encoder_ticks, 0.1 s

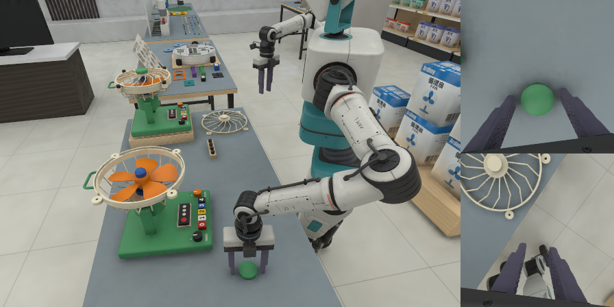R joints 115 69 -114 127 -83 84 -90, 353 -285 211, 0 0 -100, -55 -83 0, 38. L joints 96 115 -129 111 74 -60 -68, 191 544 15, 0 0 -100, -93 -37 0, 76. Torso joints 388. Base. Camera 72 980 756, 28 -76 -59, -94 -33 -2
3354,2828,747,3496,1098,3001,1025,38,3135,3357,584,3307,2895,1367,1280,76,388,0,0,2048

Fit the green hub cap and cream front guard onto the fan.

3354,2828,747,3496,1098,3001,1025,38,3135,3357,585,3307,2895,1367,1279,36,388,0,0,2048
